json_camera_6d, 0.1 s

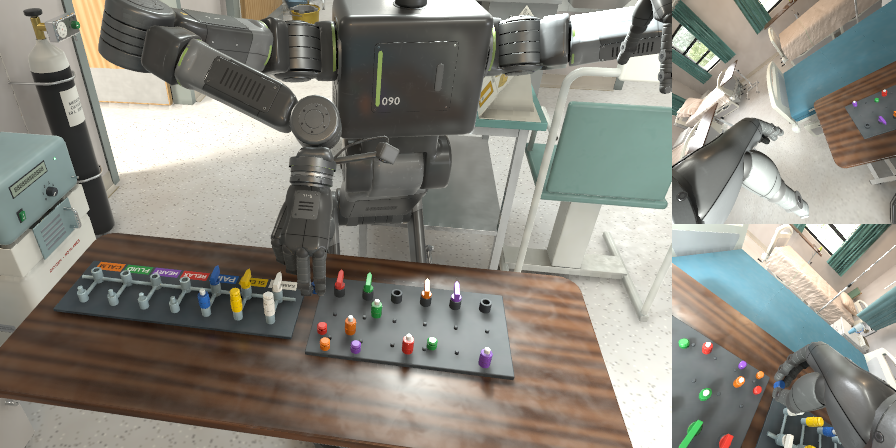R -28 82 760, 0 82 57, -16 56 -81, 7, tips 16 37 125, 24 59 125, 6 58 126, -10 43 56, -22 42 51. L 441 -219 752, 0 82 57, -9 -57 81, 96, tips 15 12 123, 21 -106 124, 4 -106 125, -13 -107 122, -28 -104 102. Base. Camera 1476, 0 -82 -57
{"right": {"position": [-0.028, 0.082, 0.760], "rotation": [0.987, 0.089, -0.135, -0.162, 0.561, -0.812], "gripper": 0.007, "thumb": [0.016, 0.037, 0.125], "index": [0.024, 0.059, 0.125], "middle": [0.006, 0.058, 0.126], "ring": [-0.010, 0.043, 0.056], "little": [-0.022, 0.042, 0.051]}, "left": {"position": [0.441, -0.219, 0.752], "rotation": [-0.996, 0.050, -0.078, -0.093, -0.572, 0.815], "gripper": 0.096, "thumb": [0.015, 0.012, 0.123], "index": [0.021, -0.106, 0.124], "middle": [0.004, -0.106, 0.125], "ring": [-0.013, -0.107, 0.122], "little": [-0.028, -0.104, 0.102]}, "base": [0.000, 0.000, 0.000]}

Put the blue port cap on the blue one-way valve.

{"right": {"position": [-0.091, 0.077, 0.768], "rotation": [0.973, 0.133, -0.189, -0.231, 0.553, -0.801], "gripper": 0.000, "thumb": [0.016, 0.048, 0.121], "index": [0.023, 0.054, 0.124], "middle": [0.006, 0.051, 0.122], "ring": [-0.010, 0.043, 0.056], "little": [-0.021, 0.042, 0.051]}, "left": {"position": [0.441, -0.219, 0.752], "rotation": [-0.996, 0.052, -0.077, -0.093, -0.572, 0.815], "gripper": 0.096, "thumb": [0.015, 0.012, 0.123], "index": [0.021, -0.106, 0.124], "middle": [0.004, -0.106, 0.125], "ring": [-0.013, -0.107, 0.122], "little": [-0.028, -0.104, 0.102]}, "base": [0.000, 0.000, 0.000]}
